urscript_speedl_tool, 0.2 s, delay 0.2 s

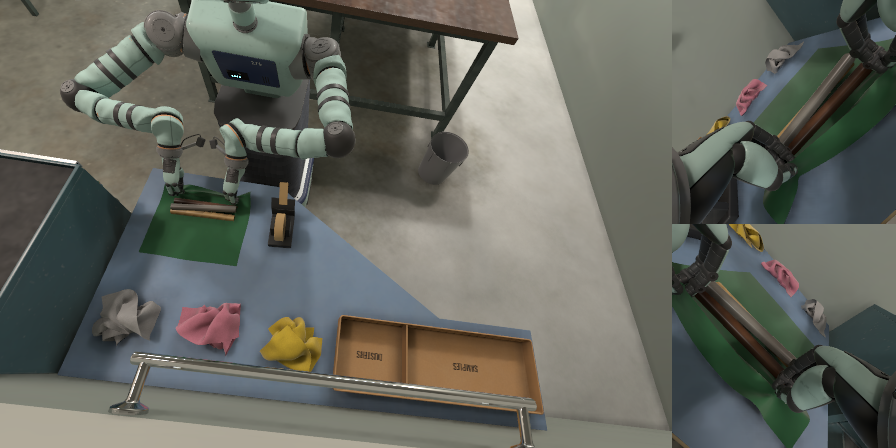R -386 853 507, -1 100 0, -12 0 -99, 0, tips 11 42 100, 18 45 104, 3 48 104. L -222 852 489, 0 100 0, 12 0 99, 0, tips 14 -36 102, 19 -46 105, 4 -44 103. Base. Camera 875, 10 90 43, 99 -11 0

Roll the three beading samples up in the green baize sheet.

speedl(in_tool([0.001, 0.001, -0.005, 0.00, 0.00, 0.00]), a=5) # right
rq_move(255) # right
set_thumb([0.000, 0.000, 0.000]) # right
set_index([0.000, 0.000, 0.000]) # right
set_middle([0.000, 0.000, 0.000]) # right
speedl(in_tool([-0.001, -0.002, -0.010, 0.00, 0.00, 0.00]), a=5) # left
rq_move(255) # left
set_thumb([0.000, 0.000, 0.000]) # left
set_index([-0.001, 0.005, -0.003]) # left
set_middle([0.000, 0.000, 0.000]) # left
set_base([0.000, 0.000, 0.00])
